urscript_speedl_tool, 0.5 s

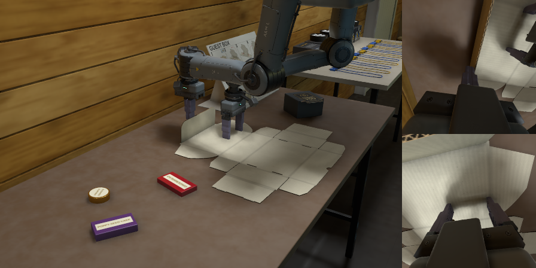R 119 596 1413, 0 100 0, 57 0 82, 80. L -35 529 1397, 2 100 -1, 82 -3 -57, 0. Base. Camera 611, 0 39 92, 100 -1 0

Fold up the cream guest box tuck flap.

speedl(in_tool([0.000, 0.000, 0.000, 0.00, 0.00, 0.00]), a=5) # right
rq_move(37) # right
speedl(in_tool([-0.008, 0.029, -0.023, 0.01, -0.01, -0.07]), a=5) # left
rq_move(254) # left
set_base([0.000, 0.000, 0.000])
